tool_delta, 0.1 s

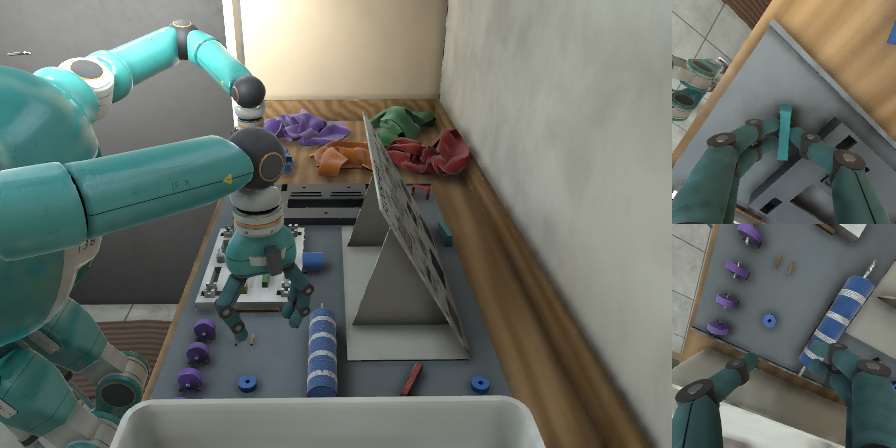R -94 474 580, 0 100 -1, 86 1 51, 56, tips 0 -37 146, 12 36 146, -12 36 147. L -194 568 1194, 0 100 -1, 78 1 62, 10, tips 0 14 146, 12 -13 147, -12 -13 147. Base. Camera 606, 0 49 87, 100 0 0

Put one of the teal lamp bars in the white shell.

R500500500500500500501t500499500i500500500m500500500 L500500500500500500490t500499500i500502500m500504500
